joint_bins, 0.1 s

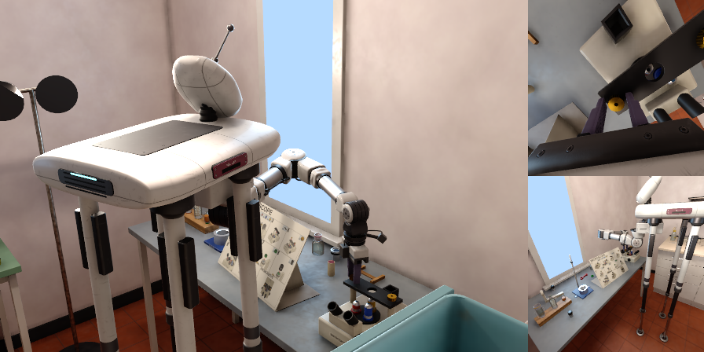R joints -2 99 95 126 86 80 -80, 432 -336 164, 0 0 -100, -69 -73 0, 35. Torso joints 672. Base. Camera -938 -944 1026, 78 53 -33, 56 -83 -3

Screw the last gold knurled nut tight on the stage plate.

128 130 129 128 127 126 83 81 128 128 128 128
